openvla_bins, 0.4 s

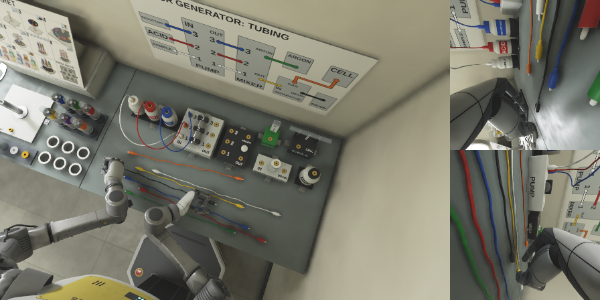R -66 226 1168, 78 37 50, 30 -93 22, 12, tips 15 31 134, 17 71 135, 7 47 81, -11 44 72. L -500 66 1207, -76 -15 63, -36 91 -22, 14, tips 15 -30 134, 16 -72 135, 7 -47 80, -11 -43 72. Base. Camera 1231, 0 -23 -97

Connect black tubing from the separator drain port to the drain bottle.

127 133 142 127 128 131 30 128 128 128 128 128 128 128 128 128 128 128 128 127 133 142 128 129 131 35 128 128 128 128 128 128 128 128 128 128 128 128 128 128 128
